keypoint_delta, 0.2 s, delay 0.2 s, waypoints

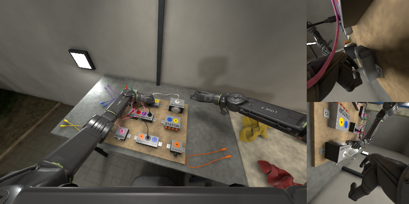R 268 458 439, -6 50 87, -100 0 -6, 32, tips 13 9 91, 13 70 91, 6 36 62, -8 34 55, -18 33 50. L -11 581 526, 51 47 72, -82 0 57, 0, tips 12 -32 89, 15 -49 91, 5 -37 53, -9 -36 47, -18 -35 43. Base. Head 0 50. Camera 623, 0 77 64, 100 0 0

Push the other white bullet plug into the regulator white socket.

R500501502503499500494499499t500500500i500500500m500501499l500500500 L501495501495501502502502497t504494498i502511496m500499500r500501500l500500500 B500500500 E499500
